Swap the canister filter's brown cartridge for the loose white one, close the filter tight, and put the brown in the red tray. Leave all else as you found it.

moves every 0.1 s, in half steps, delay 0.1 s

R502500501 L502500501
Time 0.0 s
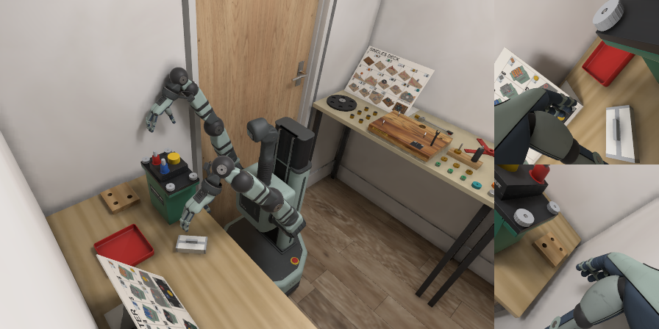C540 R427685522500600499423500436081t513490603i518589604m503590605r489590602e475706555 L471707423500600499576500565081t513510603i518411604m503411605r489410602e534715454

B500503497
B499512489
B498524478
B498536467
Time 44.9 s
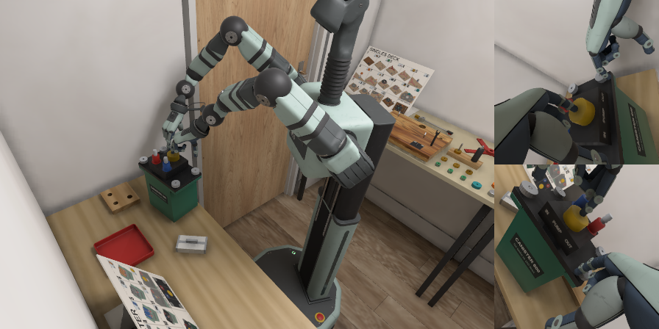C540 R441690503500600500448500414045t513500604i516578606m505536563r491534555e494591523 L455679471495600501600505493046t513500605i513420605m505463562r492466555e520591428

R464502479i497502499 Li503519500
R482500465i498505499
R504500458i499508499
R524500463i501509499
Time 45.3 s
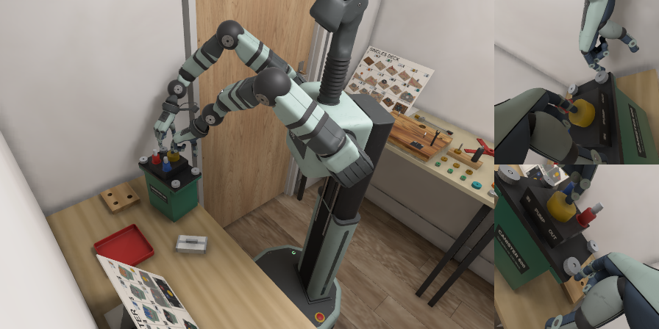C540 R434690501500600500447500415042t513500604i511572605m505536563r491534555e491594522 L455679471495600500600505493045t513500605i512422605m505463562r492466555e520591428

R539500475i502507500 L518534501
R542498496i503501501
R532498520i502497501 Li503516501
R514500533i501496501
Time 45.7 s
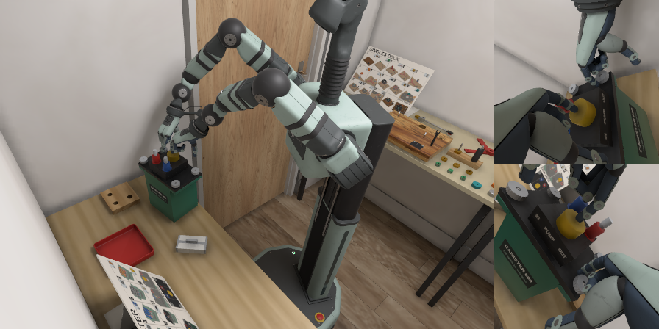C540 R440690496500600500448500415048t513500604i512583604m505536563r491534555e494591519 L455679471495600501600505493045t513500605i513421605m505463562r492466555e520591428

R495502536
R478502531i499496500 Li502519502
R462502521i498496500
R454502501i496499500 Li502521502
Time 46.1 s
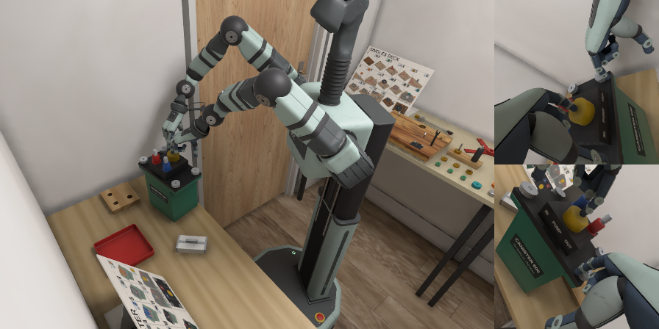C540 R442690503500600500449500414045t513500604i516578606m505536563r491534555e494591523 L456679471495600501600505493046t513500605i513419605m505463562r492466555e520591428

R465502477
R483500463i498505499 Li504520501
R504500458i499508499
R524500463i500509499
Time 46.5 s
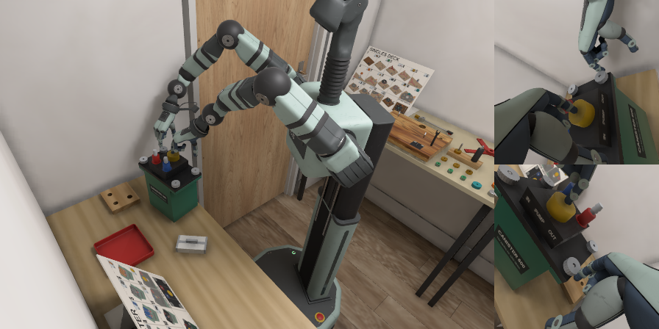C540 R434690501500600500447500415042t513500604i511572606m505536563r491534555e492594522 L455679472495600500600505493045t513500605i511422606m505463562r492466555e520591428

R539500475i502506499
R542500498i503500500
R532500520i503498501 Li503518500
R514500533i502497501
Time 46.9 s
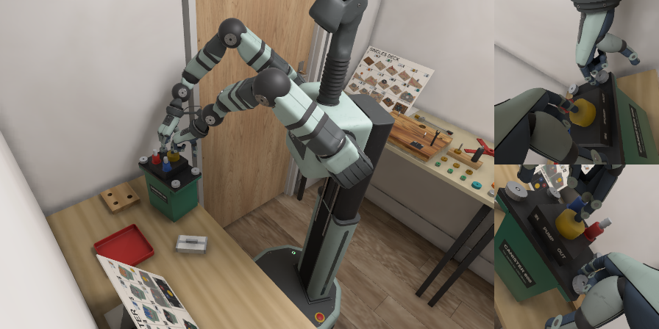C540 R440690496500600500448500415048t513500604i511583604m505536563r491534555e494591519 L455679471495600501600505493045t513500605i513421606m505463562r492466555e520591428

R495500536i501497501
R478502531i499495501
R462502519
R456502501i495498499
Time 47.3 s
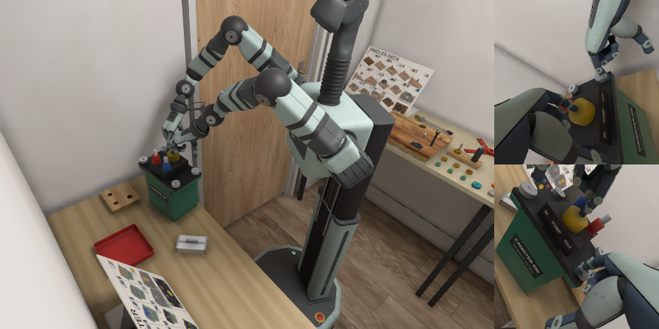C540 R441690503500600500449500414046t513500604i517579606m505536563r491534555e494591523 L455679471495600501600505493046t513500605i513420605m505463562r492466555e520591428

R464502479i497502499 Li503521501
R479500462i498505499
R497500448i499509499
R508500451i500510499 Li503520500
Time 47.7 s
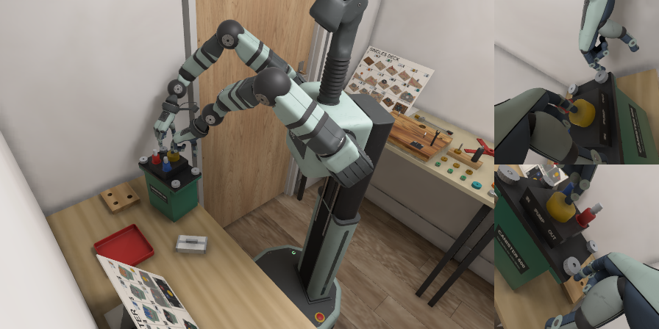C540 R434690501500600500447500415042t513500604i511571606m505536563r491534555e492594522 L455679471495600500600505493045t513500605i512422605m505463562r492466555e520591428

R509500471i502507499
Ri501501500
Ri501498500
Ri501497501
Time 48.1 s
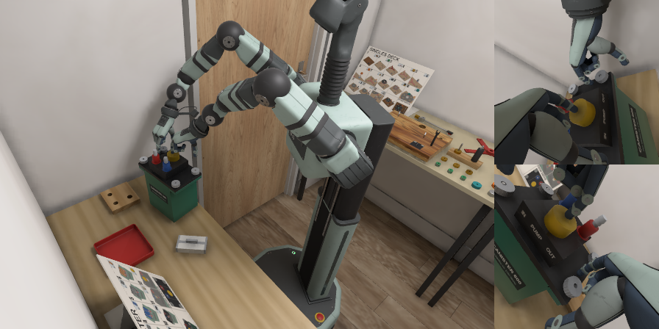C540 R435690494500600500448500415047t513500604i512581605m505536563r491534555e492593518 L455679471495600501600505493045t513500605i513421605m505463562r492466555e520591428

hold
Li504520501
hold
hold
R523500506 Li503520501
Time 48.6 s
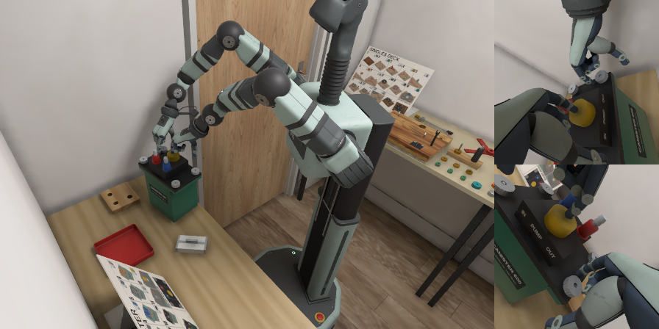C540 R435690494500600500448500415045t513500604i513579606m505536563r491534555e492593518 L455679471495600501600505493045t513500605i513421605m505463562r492466555e520591428

R542500513
R538498522
R523500531
R503500536
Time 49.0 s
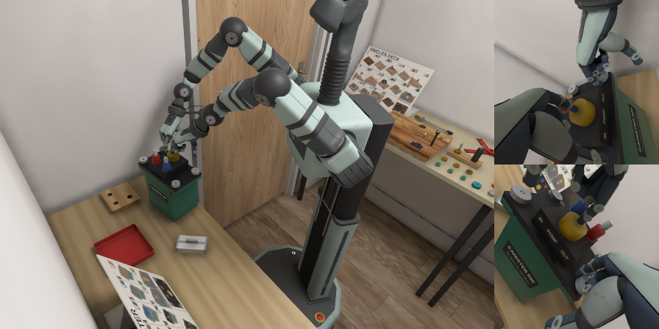C540 R442690497500600500448500415046t513500604i513579606m505536563r491534555e495590519 L455679471495600501600505493046t513500605i513421605m505463562r492466555e520591428

R485500533
R468502521
R459502506 Li503521500
R465500485i499503499
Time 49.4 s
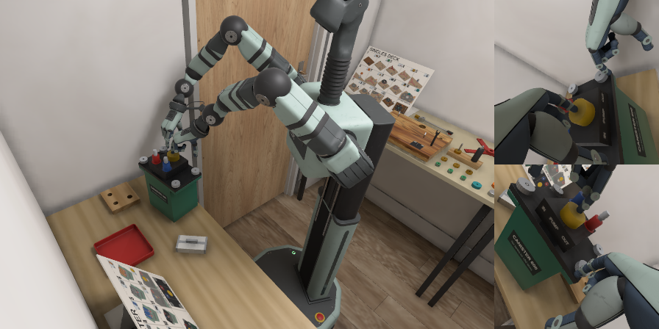C540 R440690504500600500448500415044t513500604i514576606m505536563r491534555e494591523 L455679471495600501600505493046t513500605i513420605m505463562r492466555e520591428

R475500467i498506499 Li503521500
R496500458i499509498
R517500457i500510498 Li504520500
R534500469i502507499
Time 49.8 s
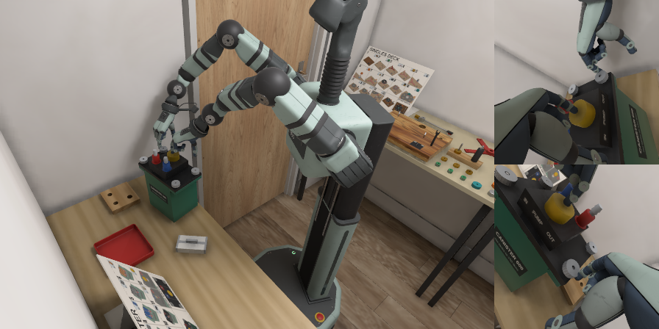C540 R434690500500600500447500415044t513500604i510576605m505536563r491534555e492593521 L455679471495600500600505493045t513500605i512423605m505463562r492466555e520591428

R542498490i503502500
R534498513i502500501 Li503519501
R522500528i501497501
R503500536i500496501
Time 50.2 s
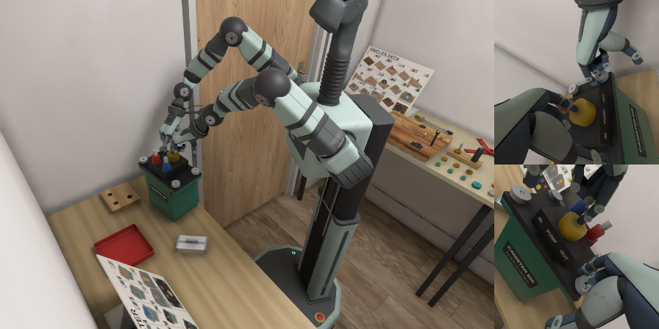C540 R441689497500600500448500415048t513500604i512583604m505536563r491534555e495590519 L455679471495600501600505493045t513500605i513421605m505463562r492466555e520591428

R485500533i500496501
R467502523i499497500
R457502508i498498500
R460502486i497502499
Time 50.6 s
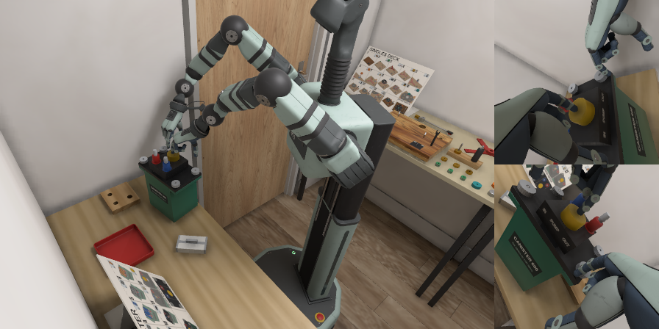C540 R440689503500600500448500414044t513500604i515576606m505536563r491534555e494591524 L455679471495600501600505493046t513500605i513420605m505463562r492466555e520591428

R473502468i497505499 Li503522500
R494500459i498509499
R515500456i500511499
R535500468i502510499
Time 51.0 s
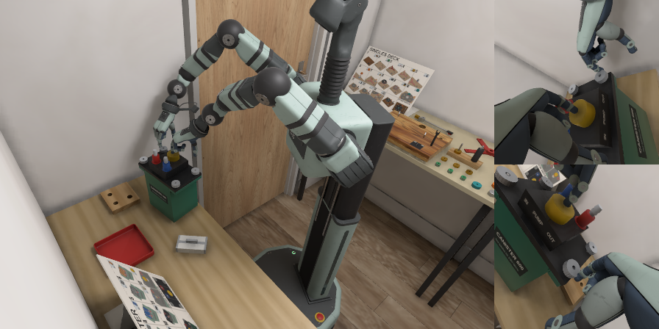C540 R434689500500600500447500415043t513500604i510573605m505536563r491534555e492593522 L455679471495600500600505493044t513500605i512423606m505463562r492466555e520591428

R545498486
R536498511i502500500 Li503518500
R522500528i501498501
R501502535i501496501
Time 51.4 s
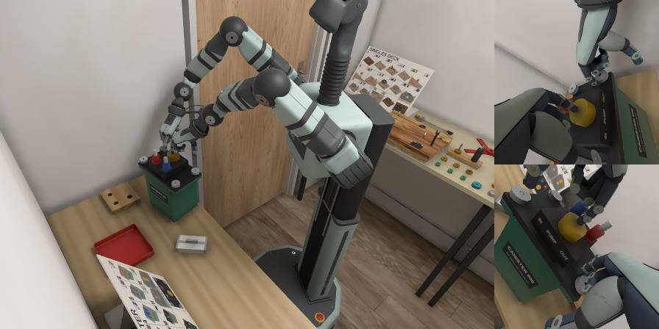C540 R442689497500600500448500415048t513500604i512583604m505536563r491534555e495590519 L455679471495600501600505493045t513500605i513421605m505463562r492466555e520591428

R483500535i500495501
R467500523i499496500
R459502508i498498500
R463502484i497501499
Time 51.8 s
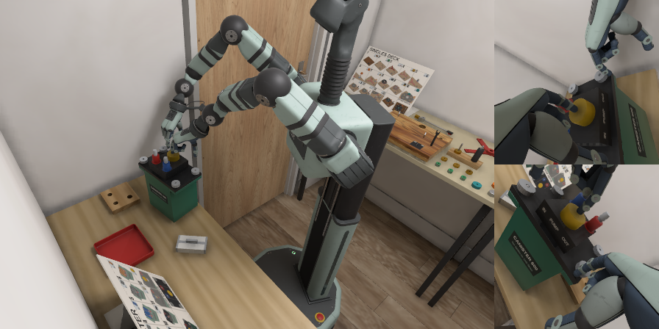C540 R440689504500600500448500414044t513500604i515576606m505536563r491534555e494591524 L455679471495600501600505493045t513500605i513421605m505463562r492466555e520591428

R475502467
R493500453i499505499
R505500448i501505500 Li503520501
R508500467
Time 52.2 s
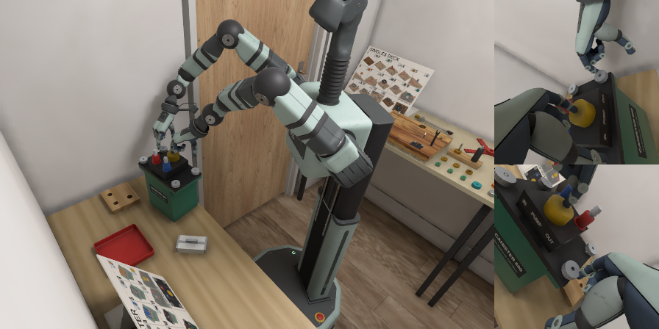C540 R434689497500600500448500415045t513500604i511578605m505536563r491534555e492593520 L455679471495600501600505493045t513500605i512422605m505463562r492466555e520591428

R503500488 Li503520501
Ri501499500
hold
Li503521501
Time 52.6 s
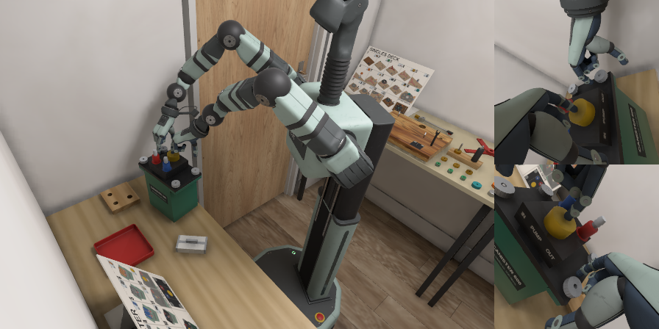C540 R435689494500600500448500415046t513500604i512579605m505536563r491534555e492593519 L455679471495600501600505493045t513500605i513421605m505463562r492466555e520591428

hold
R500490500 L514530501
R500472500 L514524501
R500450498500498500500 L515512500
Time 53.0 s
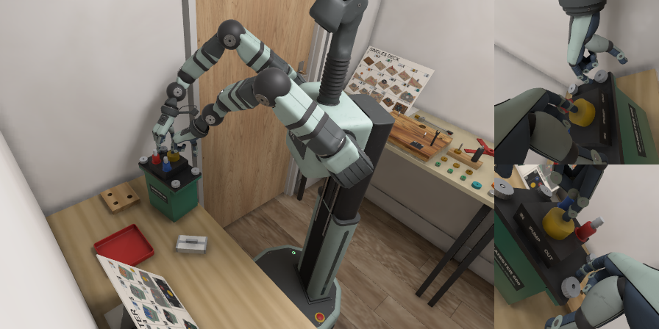C540 R435688494500600500448500415045t513500604i513579605m505536563r491534555e493592519 L455679471496600501600504493045t513500605i513421606m505463562r492466555e520591428

R505430497500494500500 L517498498i503521500
R510434492500484500500 L523490489499496489500
R518460486500472500500 L531490475500488494500i501513499
R519482480500466500500 L530490462500482498500i499496500
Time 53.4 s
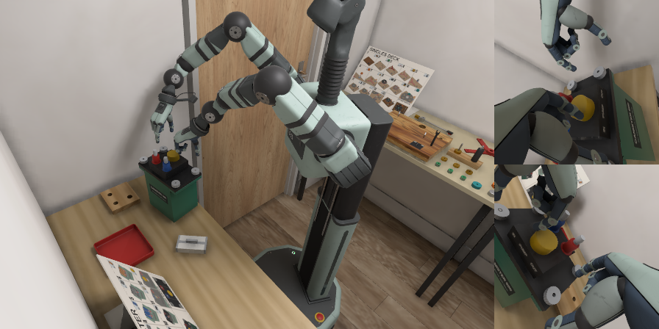C540 R436675493500600500456500410045t513500604i513579605m505536563r491534555e498586520 L458677470501600500600499495036t513500605i515440606m505463562r492466555e522589427

R518494478500464500500 L528494455500480498500i498484500
R516498477500464500500 L522502452500482498500i497482500
R516498477500464500500 L515508448500484500500i498487499
R518498480500462500500 L501514447498486500500
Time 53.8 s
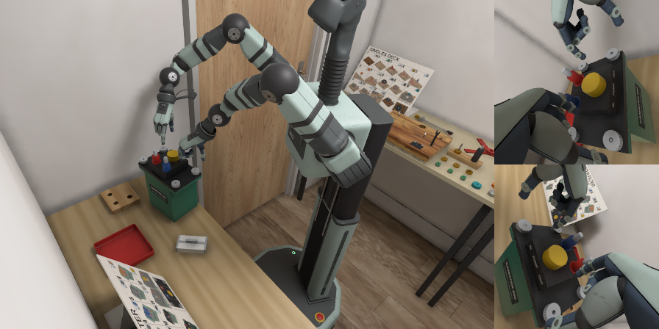C540 R439673489500600500482500402045t513500604i513579605m505536563r491534555e497588520 L463677460501600500600499509043t513500605i513425606m505463562r492466555e524586423

R519498480500462500500 L484516449
R518498480500464500500 L474520454500498500500
R518502480500464500500 L471522458
R517510482500470500500 L477524467
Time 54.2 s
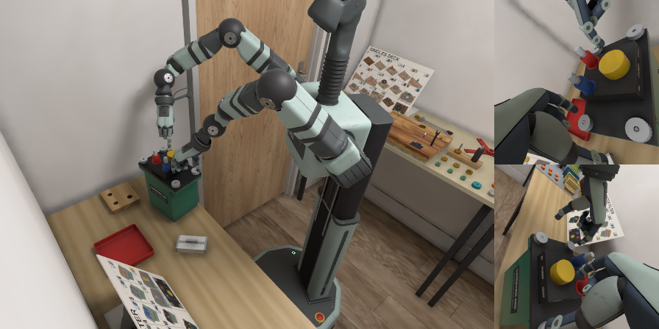C540 R442673485500600500510500401045t513500604i513579605m505536563r491534555e494591519 L459681450502600500599498514045t513500605i513422605m505463562r492466555e523587418

R511522488500480500500 L486528480
R507528496500490500500 L496530491
R506524501500496500500 L500530498
R505520505 L502526499
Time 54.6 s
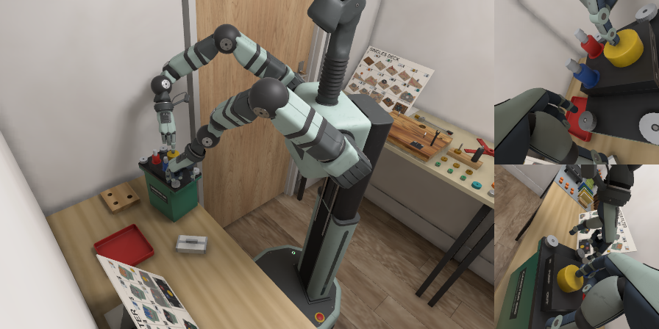C540 R444678482500600500523500403045t513500604i513579605m505536563r491534555e490596518 L456688446502600500599498514045t513500605i513422605m505463562r492466555e519591416

R502524507 L504520499
R501526504 L502512499
R501526502i501497501
Ri502495502
